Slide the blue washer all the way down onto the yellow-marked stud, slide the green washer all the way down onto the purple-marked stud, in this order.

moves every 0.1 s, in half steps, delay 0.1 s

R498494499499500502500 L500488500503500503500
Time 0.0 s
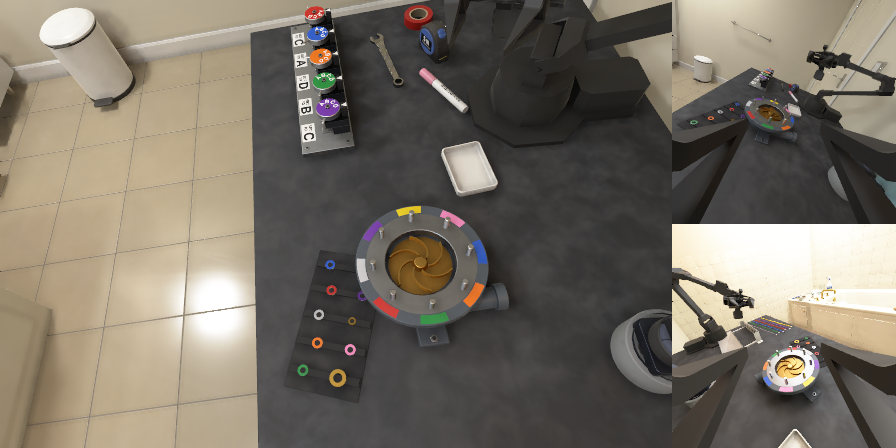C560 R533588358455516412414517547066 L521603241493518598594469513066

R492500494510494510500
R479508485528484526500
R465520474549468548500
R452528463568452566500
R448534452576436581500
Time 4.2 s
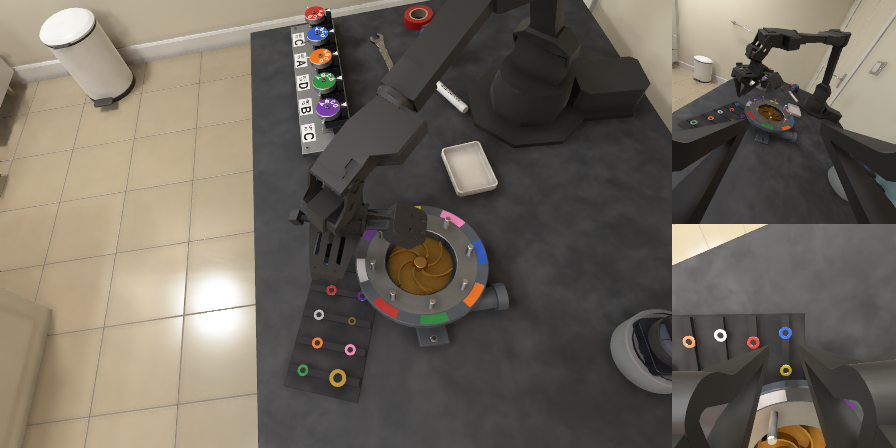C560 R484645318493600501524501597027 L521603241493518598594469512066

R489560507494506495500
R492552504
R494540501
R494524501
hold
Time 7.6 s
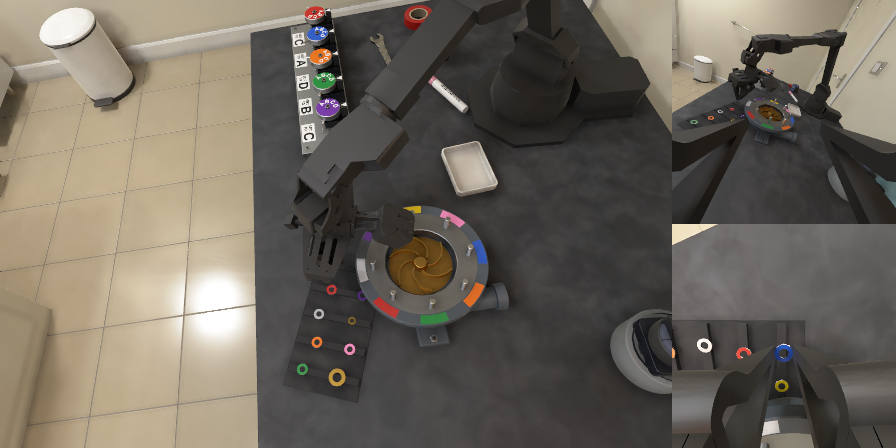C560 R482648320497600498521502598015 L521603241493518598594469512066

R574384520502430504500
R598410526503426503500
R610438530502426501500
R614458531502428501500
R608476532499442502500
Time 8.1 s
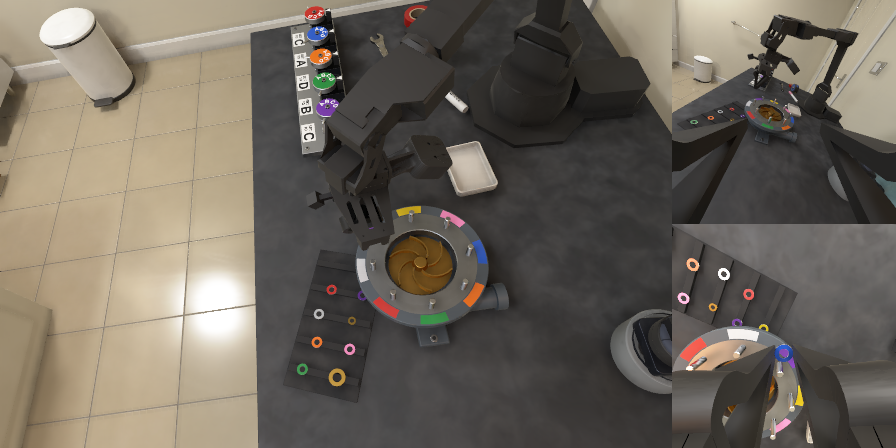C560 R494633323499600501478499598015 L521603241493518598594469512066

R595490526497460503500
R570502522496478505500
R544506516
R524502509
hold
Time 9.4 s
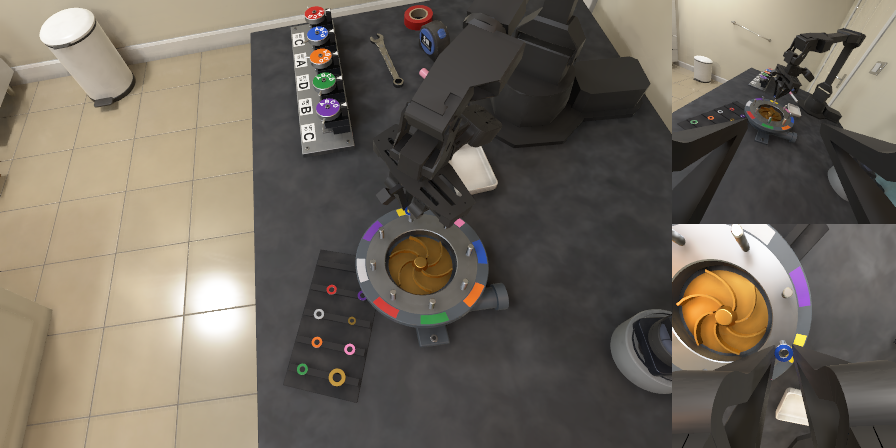C560 R515637330501600504448497585015 L521603241493518598594469512066

hold
R497506503500500500500
hold
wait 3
R500502503501500498500
R502504504503500497500
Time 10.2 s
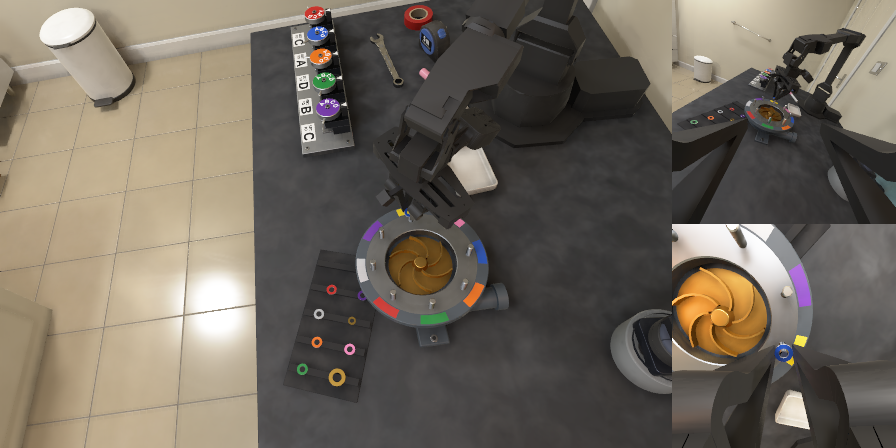C560 R515639331501600504448497585015 L521603241493518598594469512066

R502508504
R500508503
R502506504503500497500
R505506507504500495500
R505506509
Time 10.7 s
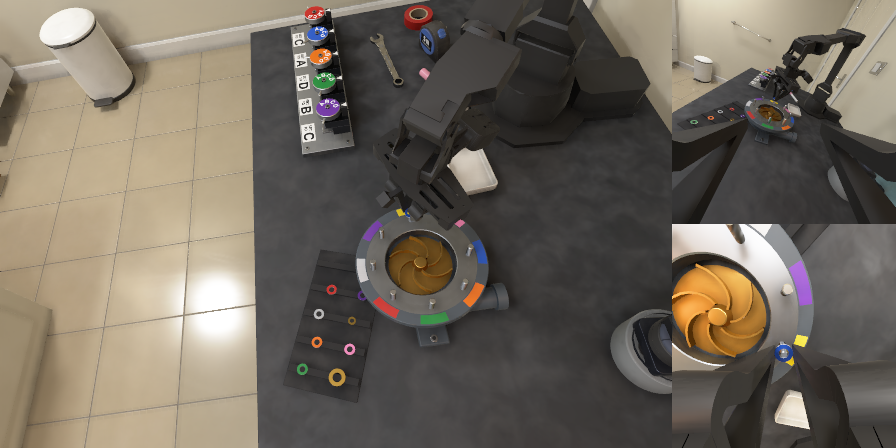C560 R515639331502600505448497585015 L521603241493518598594469512066

R507504511507500495500
R505504509
R505502509505500497500
R504504508
R501504506504502498500
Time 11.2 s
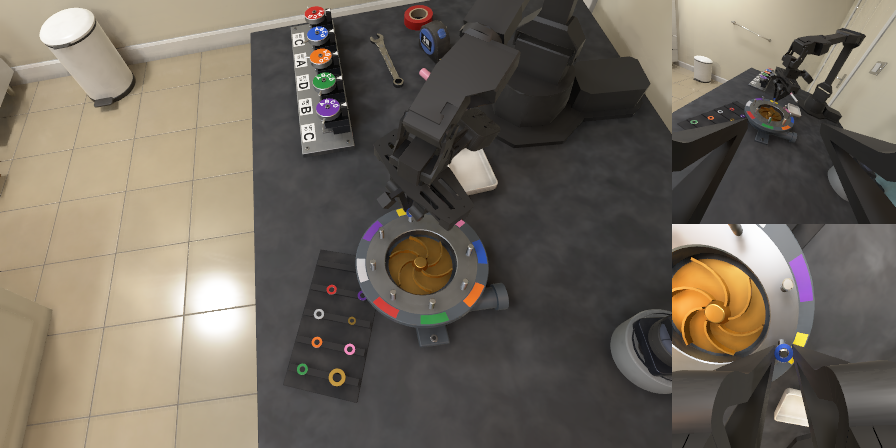C560 R515640331503600506448497585015 L521603241493518598594469512066

R499506504
R497506503
R497504503500500500500
R497502503500500500500
hold
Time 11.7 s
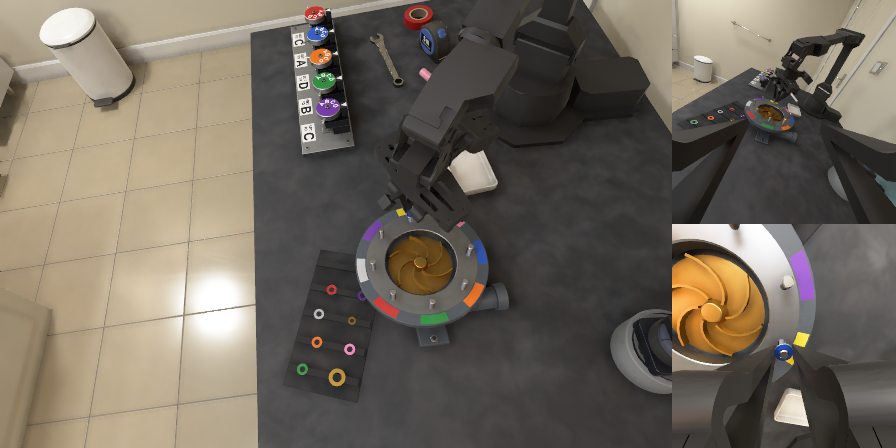C560 R516641332504600507448496585015 L521603241493518598594469512066

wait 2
R497494500496500505500
R497490497492500509500
R497492497490500512500
R497492497489500514500
R495492496489500514500
R495492496489500514500
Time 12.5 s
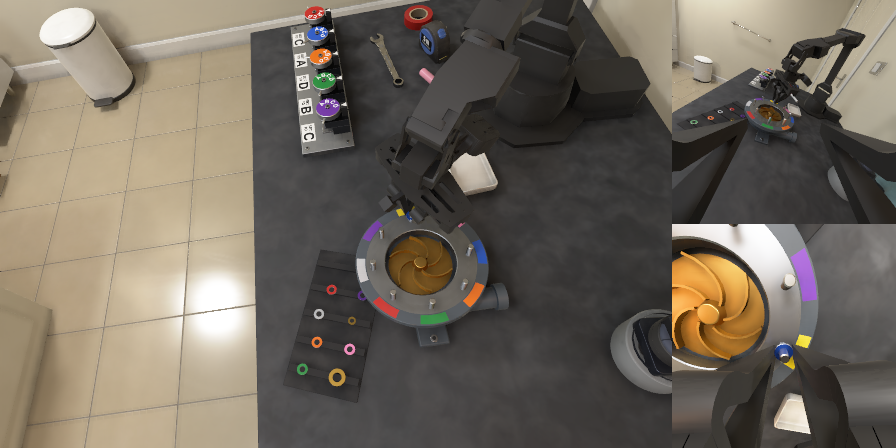C560 R516643332502600505448496585015 L521603241493518598594469512066

hold
R495484496
hold
hold
hold
R495480496493500505505
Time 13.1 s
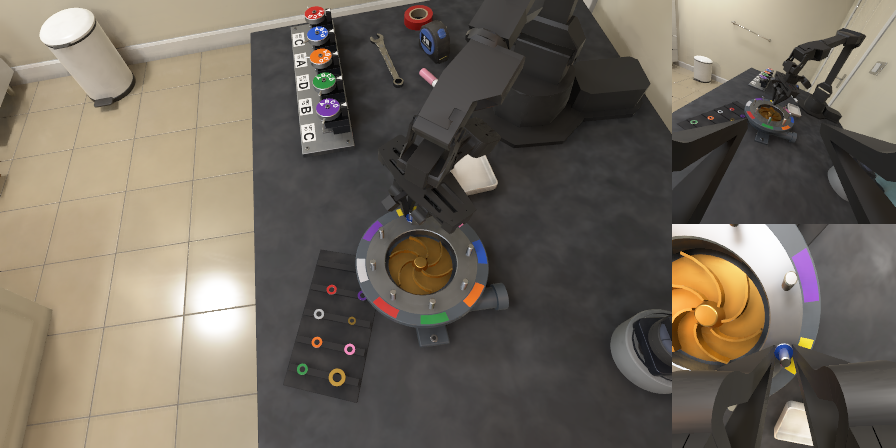C560 R515644332498600503448497585015 L521603241493518598594469512066

R495476496493500505513
hold
hold
hold
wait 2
R495448496
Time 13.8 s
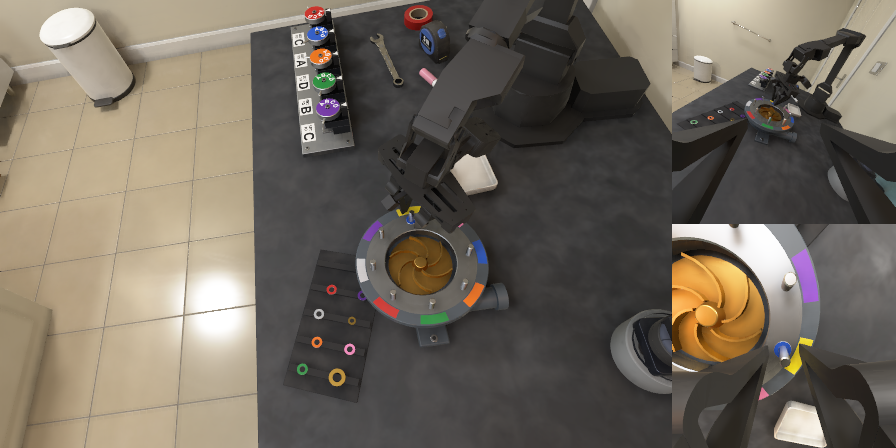C560 R515644332498600502448497585028 L521603241493518598594469512066

R492420491
R474406468495500506500
R452412445498504506500
R432432419498514512500
R419464403500526518500
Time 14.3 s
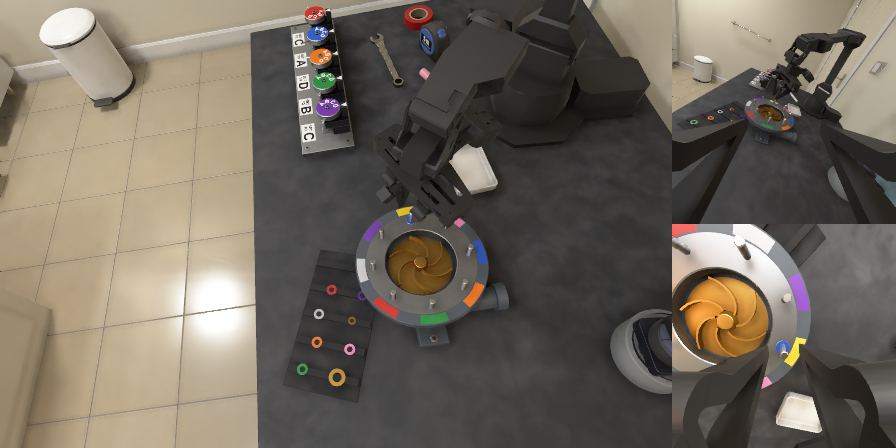C560 R514637330498600502448497585028 L521603241493518598594469512066

R411488391498534524500
R409500387496538530500
R409508387493538531500
R411508388493540531500
R412508389490542531500
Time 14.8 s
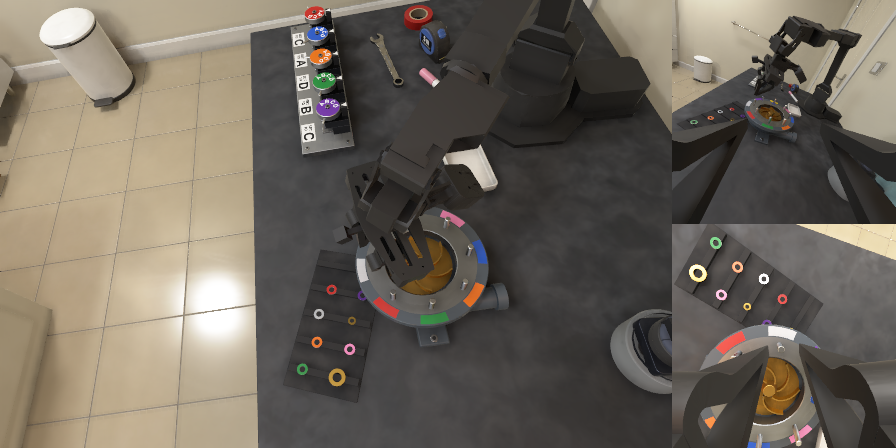C560 R497633310484599504470491595028 L521603241493518598594469512066

R416508392489544532500
R416512392485546534500
R417518393483544533500
R425526402483536527500
R436534417488526521500
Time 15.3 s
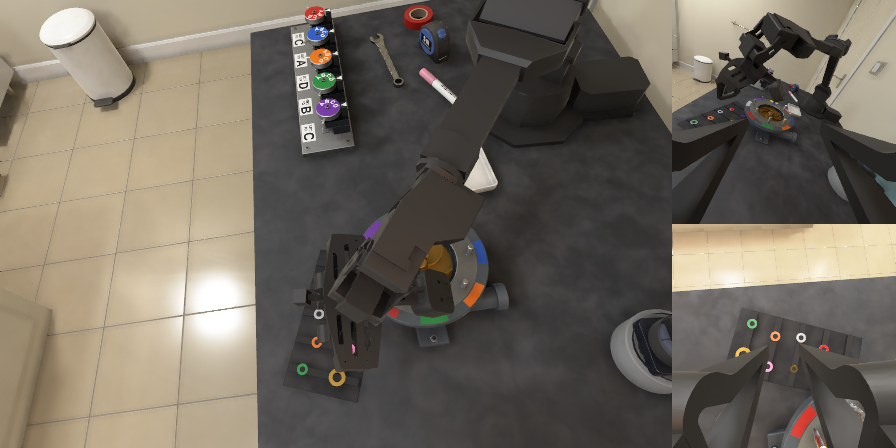C560 R480637289465594505503496600028 L521603241493518598594469512066

R458540444
R477540471
R490524487
R494504492
hold
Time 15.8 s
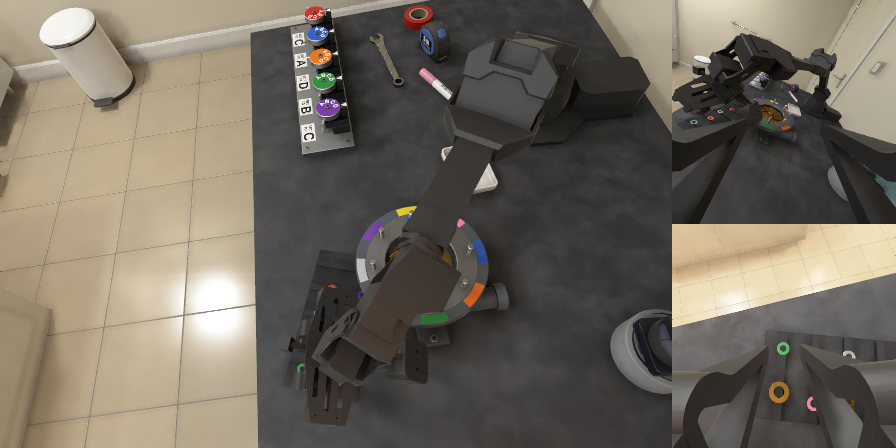C560 R472647280459591506514500599028 L521603241493518598594469512066

hold
hold
hold
hold
R493504499497502503500
R489522501
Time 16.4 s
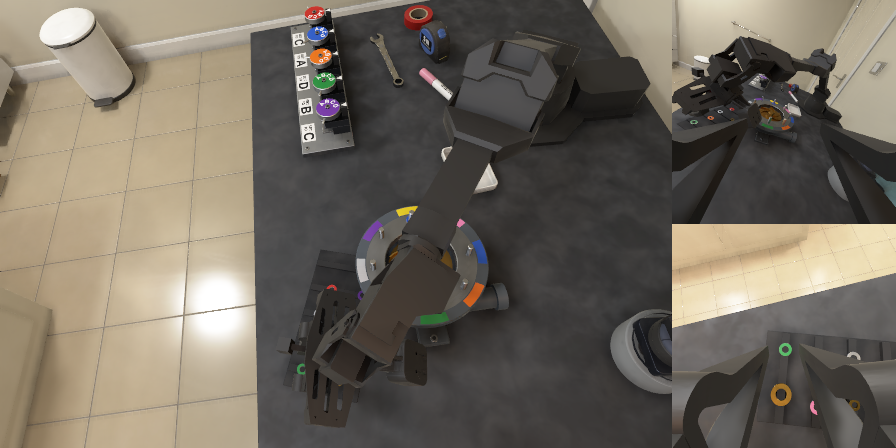C560 R472648279458591505514501599028 L521603241493518598594469512066

R489538501497504503500
R487544503
R490538502
R492528501
hold
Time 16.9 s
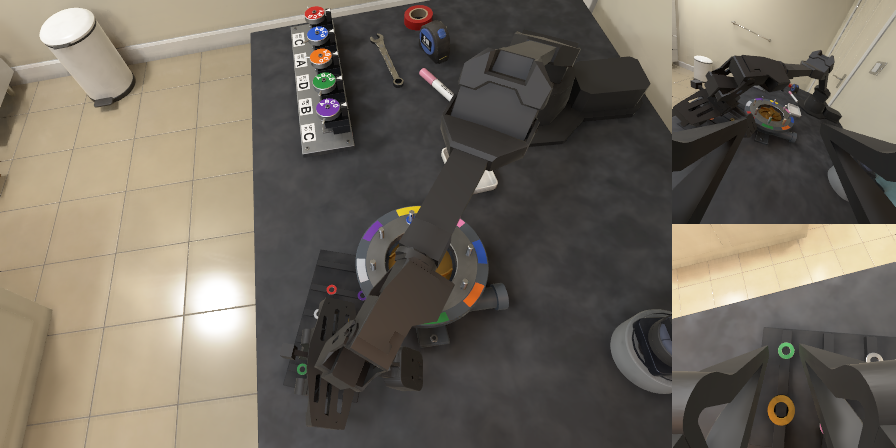C560 R471656279458591506516501599028 L521603241493518598594469512066

hold
hold
hold
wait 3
R492492506500502503496
R491494511503502503490
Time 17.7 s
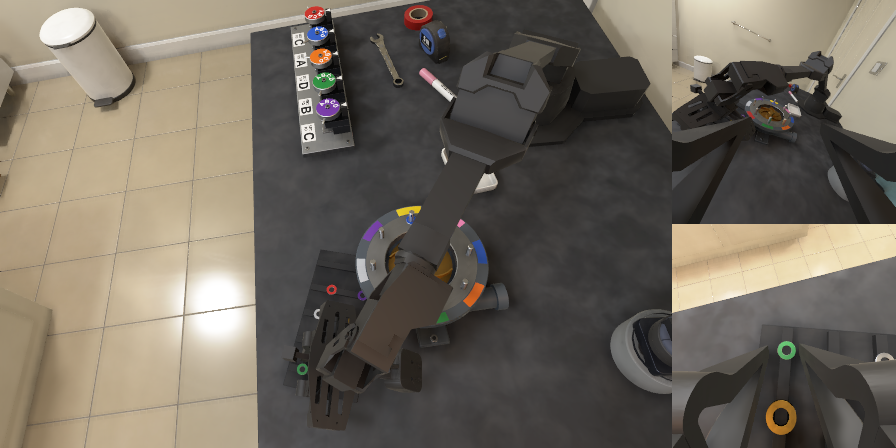C560 R471658279458591506516501599028 L521603241493518598594469512066

R491494511
hold
hold
hold
R494492508502502501497
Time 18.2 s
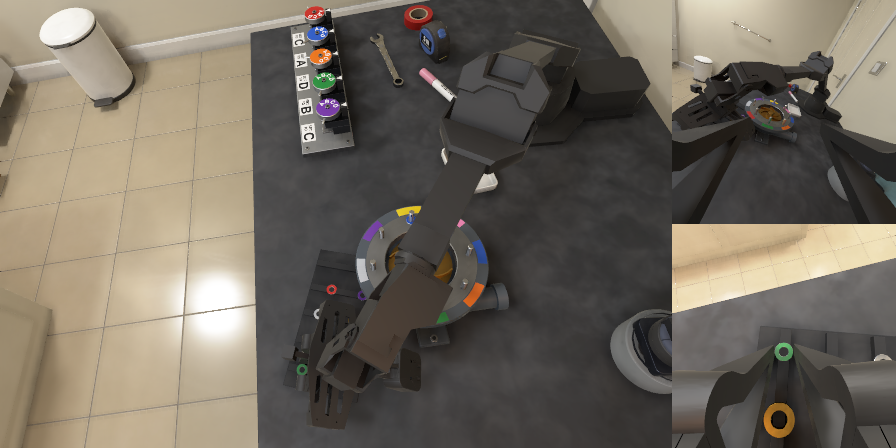C560 R470658280458590507516500599018 L521603241493518598594469512066

hold
R494494508502502501497
R495498506
R495500506
hold
R496500505500502500492
R496500505500502500492
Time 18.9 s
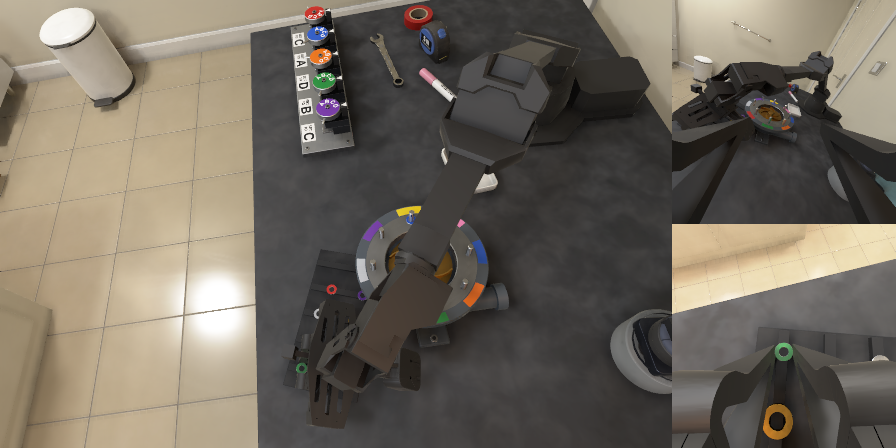C560 R470658280457590507516500599015 L521603241493518598594469512066

R496500505501502498493
hold
hold
R496500505500500500500
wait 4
R496500505500500500510
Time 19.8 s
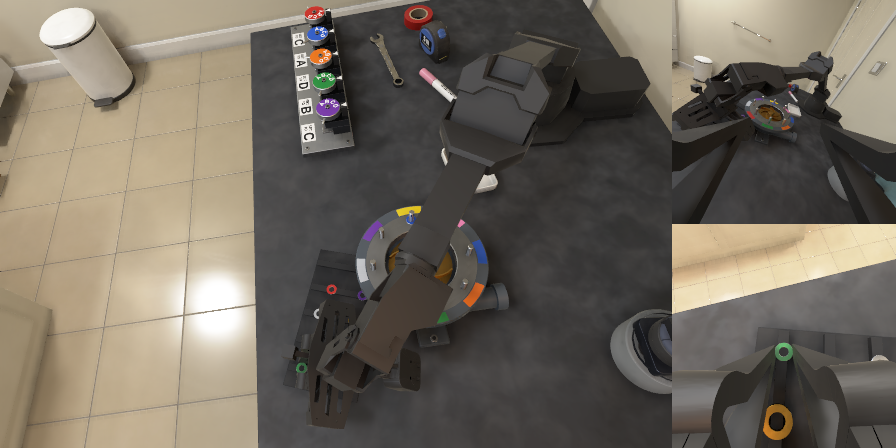C560 R470658280457590508516499599015 L521603241493518598594469512066

R496500505500500500503
R496500505498500499495
R499500504500502497495
hold
hold
R498500506500502497492
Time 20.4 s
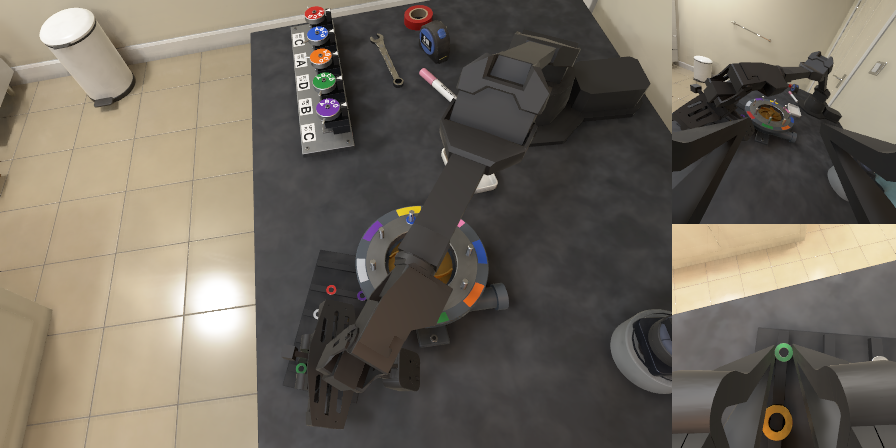C560 R470658280457590508516499599016 L521603241493518598594469512066

R498500506501502498492
hold
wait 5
R496438499495500503500
R494382495489500507500
R497338500489498507500
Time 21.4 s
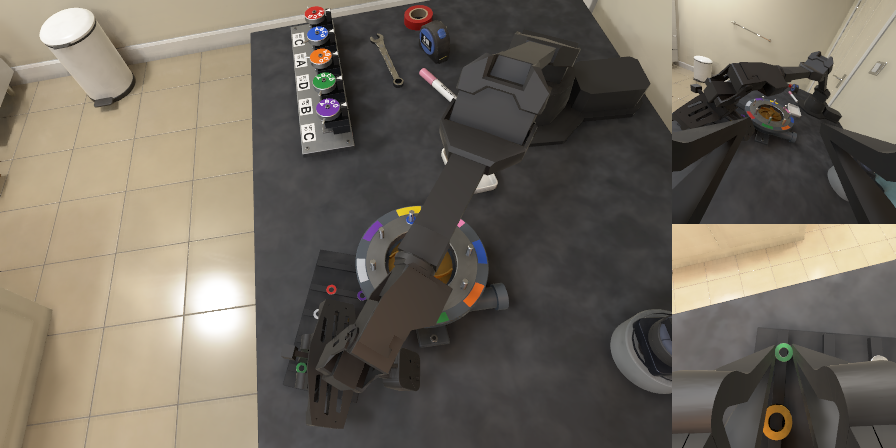C560 R470658280457590508516499599015 L521603241493518598594469512066

R500304503487496510500
R512304520490490510500
R530330543494484508500
R548364568496482505500
R558392584499480504500
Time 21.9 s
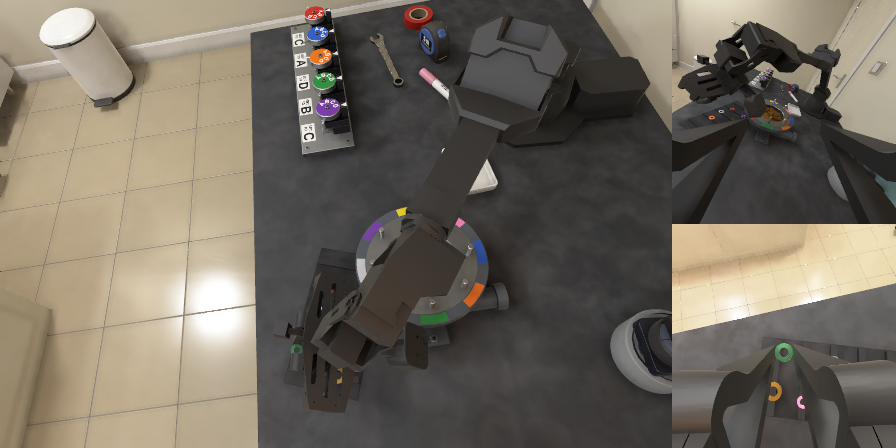C560 R473639284457590507512498599015 L521603241493518598594469512066

R565414595497480503500
R570434601499480504500
R571448602497480503500
R573458604497480503500
R571466602497480503500
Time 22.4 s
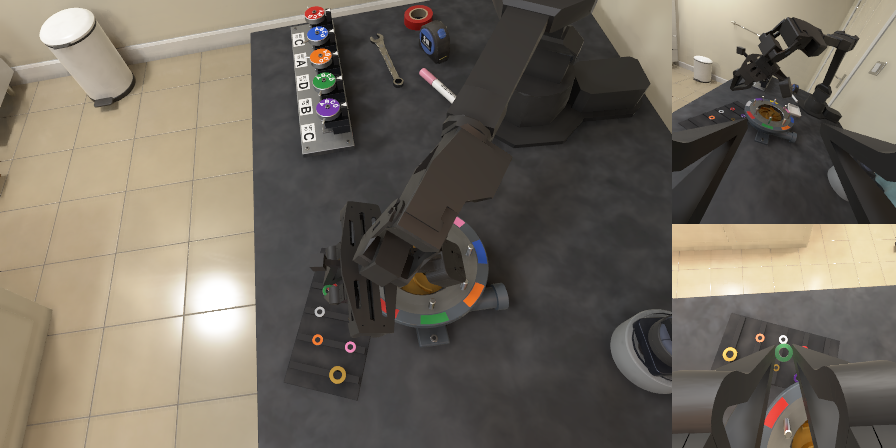C560 R484632300458591506500494600015 L521603241493518598594469512066

R570474601497482503500
R563484593
R553494580
R537510559497496503500
R522522539499498502500
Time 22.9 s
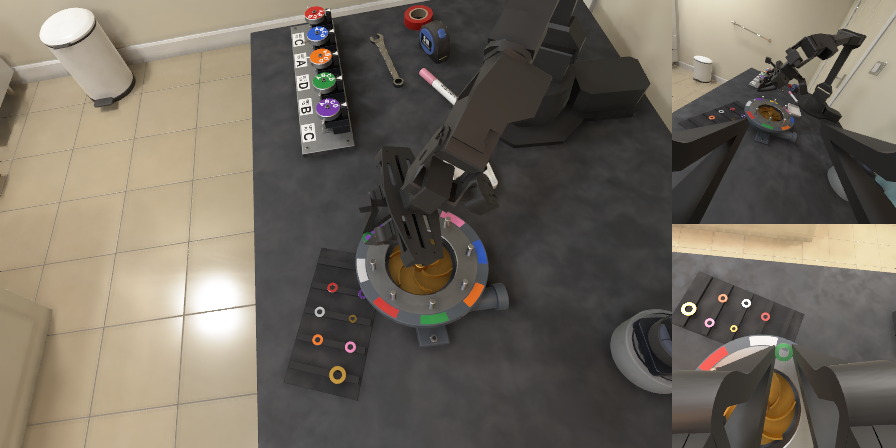C560 R499633320459591504488491599015 L521603241493518598594469512066

R508514522
R501500511
hold
hold
hold
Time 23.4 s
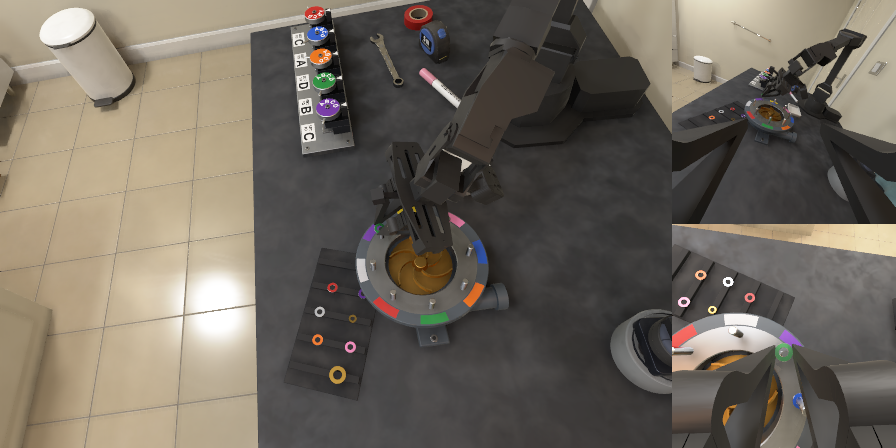C560 R502639326460592505487489599015 L521603241493518598594469512066

R496480499
hold
hold
R497476497488500505500
R498474496482498506500
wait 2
R497472497489500507500
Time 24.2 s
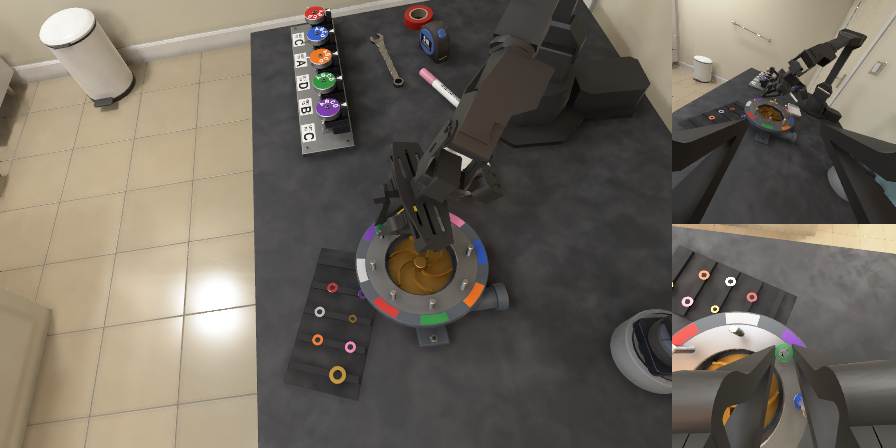C560 R502639325460592501487493599015 L521603241493518598594469512066

hold
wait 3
R497490503499500502500
R498502506503500500500
R498508506
R499512504504500498500
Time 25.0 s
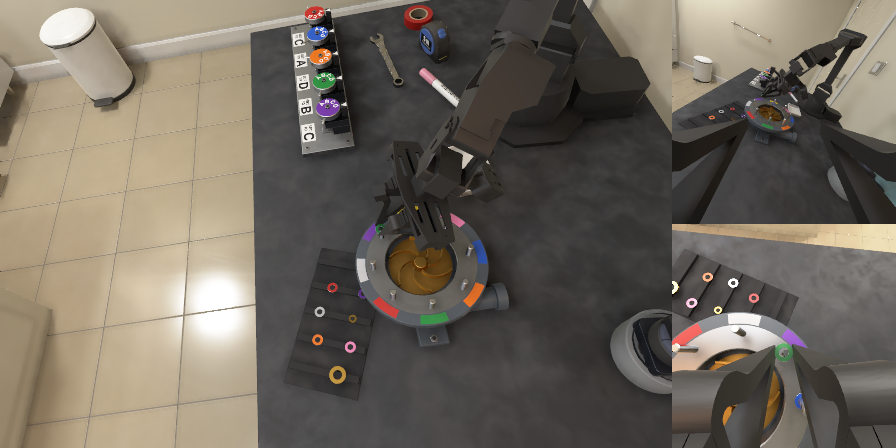C560 R502639325459591500486494599015 L521602241493518598594469512066

R501512506
R501506508504502498500
R500504510506502499500
R501504511507502498500
R501504511
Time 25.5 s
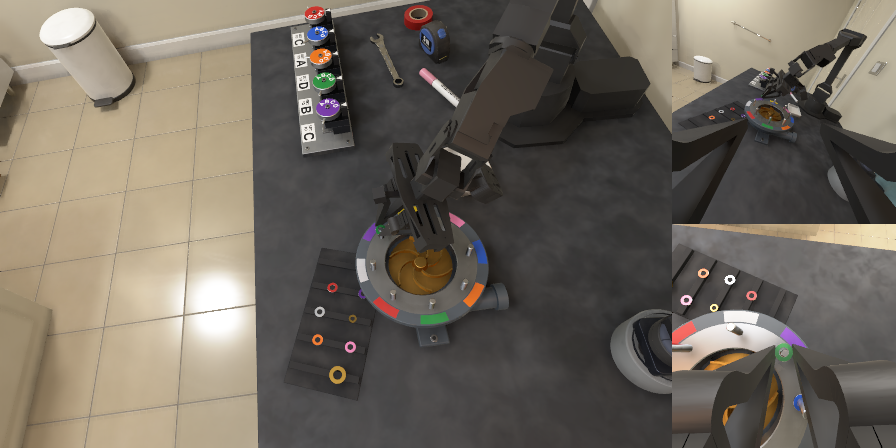C560 R502640326460592501486493599015 L521602241493518598594469512066

R500502510504502498500
R499502507
R499504504
R499506504501502498500
R497506503
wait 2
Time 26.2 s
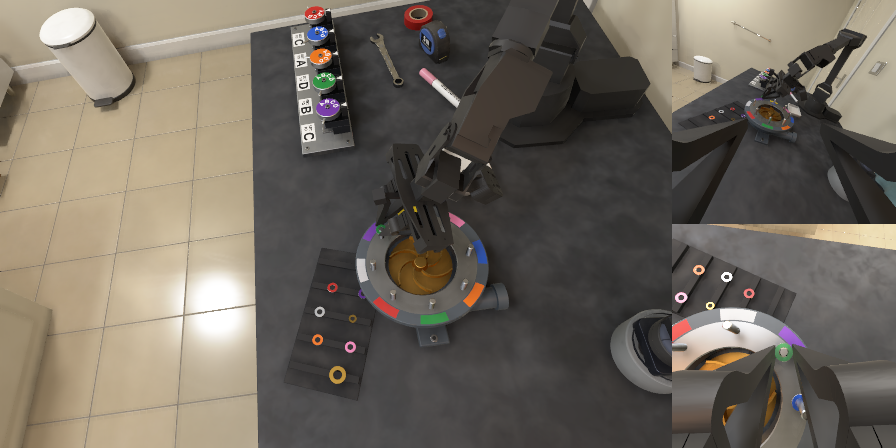C560 R503641326460592502486491599015 L521602241493518598594469512066

hold
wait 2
R497492500495502503500
R497486497488500505500
R497486497485500506500
R497486497484500507500
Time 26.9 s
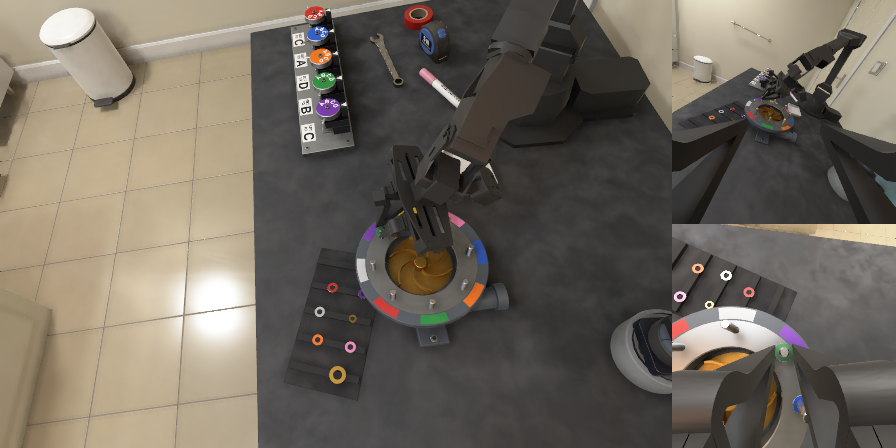C560 R503642326460592502487492599015 L521602241493518598594469512066

R495486496484500507500
R497490497484500507500
R497498497489500504500
R498504499495500503500
R498502499
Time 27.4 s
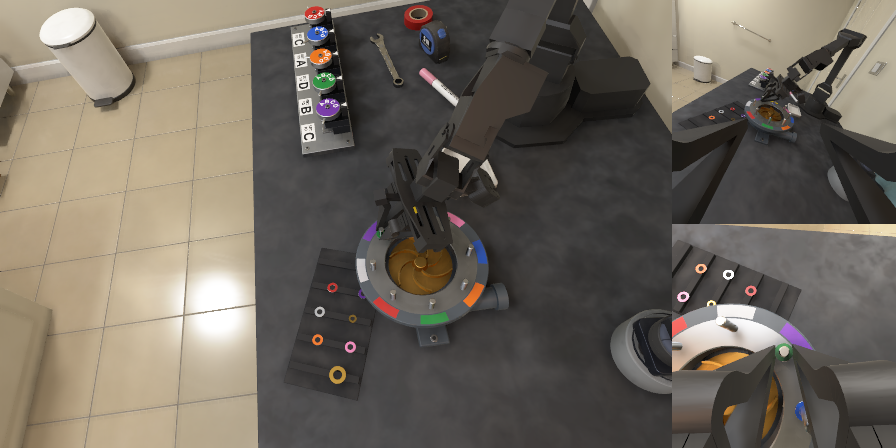C560 R502645326459591496487499599015 L521602241493518598594469512066

hold
hold
R501500498
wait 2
R498494496497500500504
R497488495496500502513
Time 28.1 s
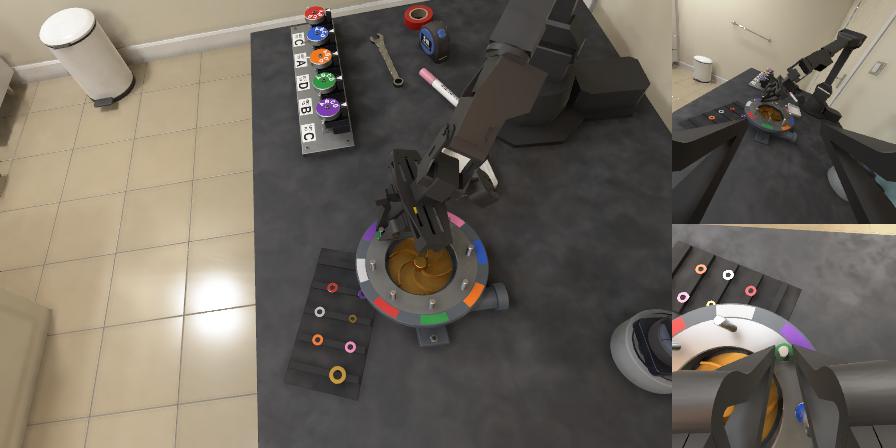C560 R502645326458591495487499599015 L521602241493518598594469512066

hold
R495486493
hold
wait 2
R495452491495500503500
R496418489493500505500
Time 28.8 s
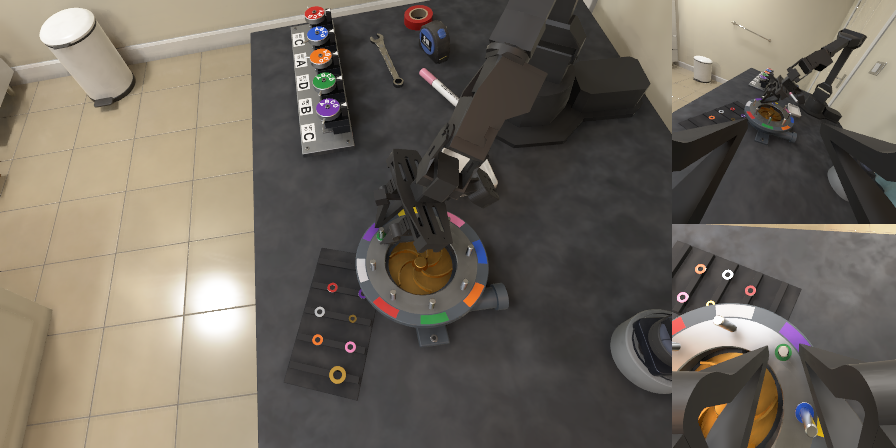C560 R502645326458591495487499599028 L521602241493518598594469512066

R499382494492500506500
R506356499489500507504
R518350512
R531354528492500506508
R546374545493500505500
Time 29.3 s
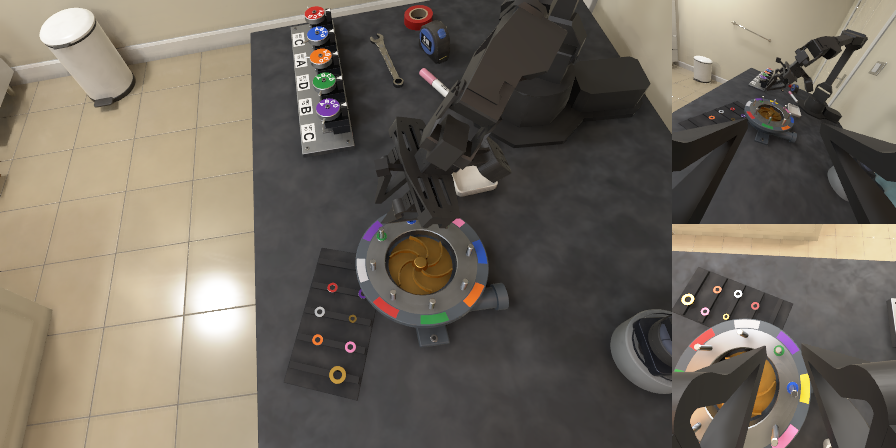C560 R504629328459591496487499599036 L521602241493518598594469512066

R555394556495498503503
R556416554
R552438548
R537458533
hold
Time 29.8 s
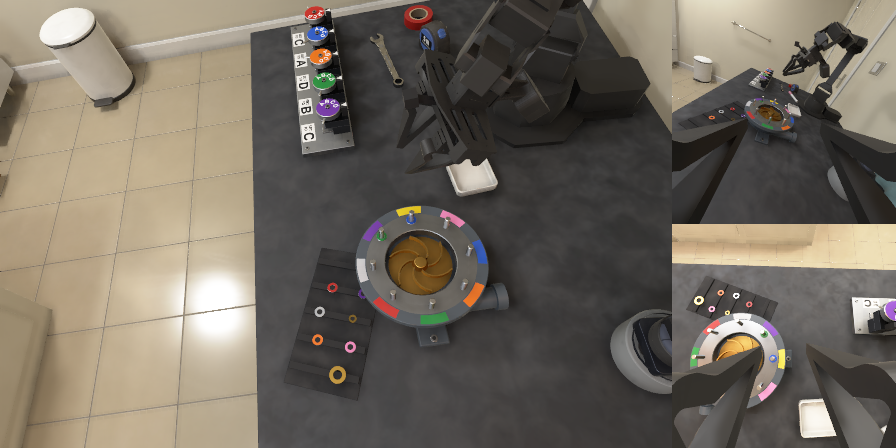C560 R513614337458591495487500599040 L521602241493518598594469512066

hold
R506484505497500503500
hold
hold
hold
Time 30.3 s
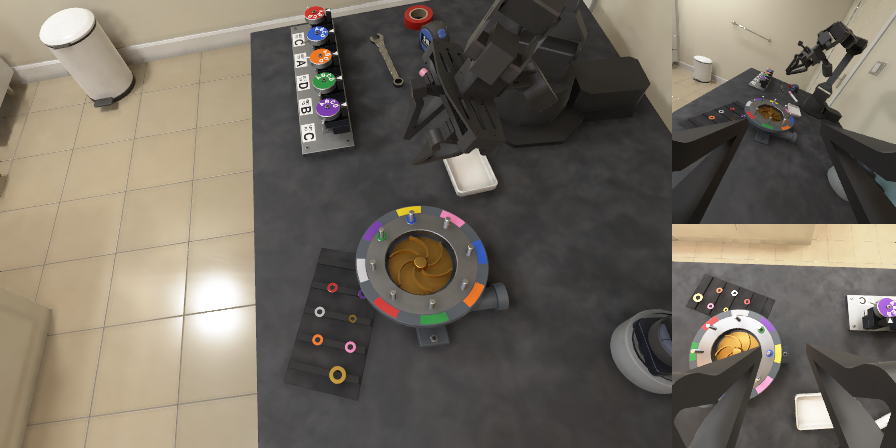C560 R515613339459591495487499599040 L521602241493518598594469512066

hold
hold
hold
hold
hold
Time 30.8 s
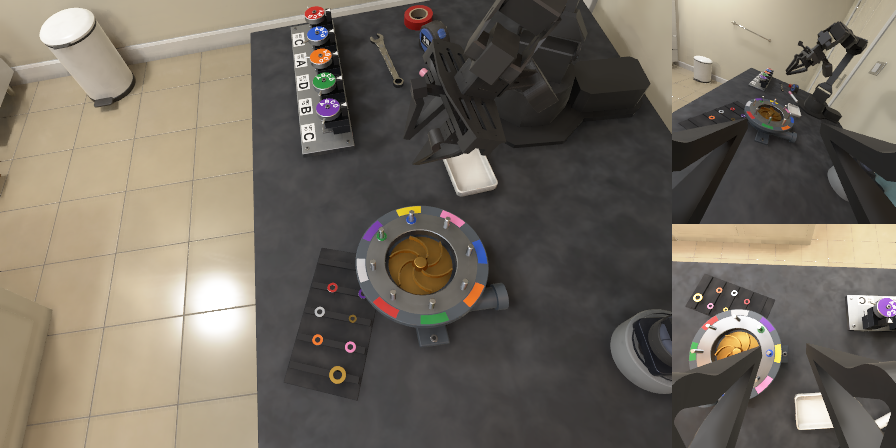C560 R515613339459591495487499599040 L521602241493518598594469512066

hold
